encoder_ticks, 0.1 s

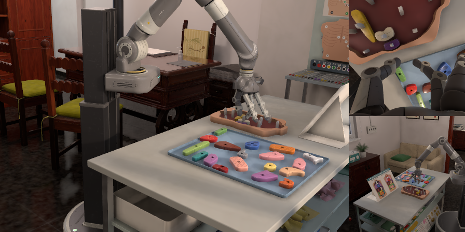R joints 13 34 13 107 -22 44 46, 592 -17 915, 3 2 -100, 63 -78 0, 30, tips 0 -28 176, 30 124 158, 0 26 178, -30 124 158. Torso joints 784. Base. Camera 596 -1759 1450, -17 93 -31, 98 19 4
2199,2435,2201,3270,1799,2553,2567,30,0,-28,176,30,124,158,0,26,178,-30,124,158,784,0,0,2048

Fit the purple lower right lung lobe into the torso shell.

2243,2448,2165,3241,1835,2559,2592,30,0,-28,176,30,124,157,0,25,178,-30,124,157,784,0,0,2048
